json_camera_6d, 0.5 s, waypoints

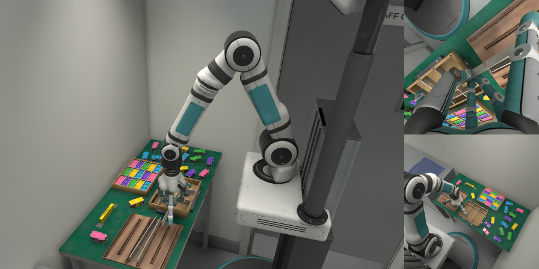R -117 266 1186, -4 86 50, -96 -17 22, 3, tips 0 -8 146, 109 -36 132, 7 8 147, -7 8 147, -109 -35 133. Base. Camera 917, 4 -86 -51
{"arm": {"position": [-0.117, 0.266, 1.186], "rotation": [-0.274, 0.472, -0.838, -0.961, -0.174, 0.216], "gripper": 0.003, "thumb": [0.000, -0.008, 0.146], "index": [0.109, -0.036, 0.132], "middle": [0.007, 0.008, 0.147], "ring": [-0.007, 0.008, 0.147], "little": [-0.109, -0.035, 0.133]}, "base": [0.000, 0.000, 0.000]}

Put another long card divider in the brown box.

{"arm": {"position": [-0.124, 0.211, 1.283], "rotation": [-0.275, 0.481, -0.832, -0.960, -0.186, 0.210], "gripper": 0.000, "thumb": [0.000, -0.007, 0.146], "index": [0.109, -0.036, 0.133], "middle": [0.004, 0.005, 0.145], "ring": [-0.004, 0.005, 0.145], "little": [-0.109, -0.036, 0.133]}, "base": [0.000, 0.001, 0.000]}
